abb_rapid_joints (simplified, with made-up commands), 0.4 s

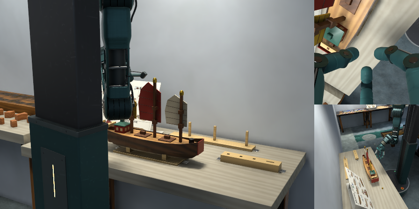R joints -54 -7 137 -29 -84 -144, 320 223 992, 19 15 -97, -96 -17 -22, 27, tips 0 -22 153, 19 11 153, -19 11 153. Torso joints 769. Base. Camera -812 -935 1377, 74 63 -24, 65 -76 0
MoveAbsJ [-54.1,-6.8,136.5,-29.3,-84.2,-144.0], v10, fine, tool0;
g_MoveTo 26.8;
Set_thumb [0.0,-21.9,152.8];
Set_index [18.8,10.8,152.7];
Set_middle [-18.6,10.8,152.5];
Set_torso [768.9];
Set_base [0.0,0.0,0.0];

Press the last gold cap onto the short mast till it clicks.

MoveAbsJ [-63.7,2.4,117.1,-28.6,-77.1,-143.9], v300, fine, tool0;
g_MoveTo 27.3;
Set_thumb [0.0,-22.1,152.9];
Set_index [18.9,11.3,152.8];
Set_middle [-19.2,10.5,152.6];
Set_base [0.2,0.0,0.0];
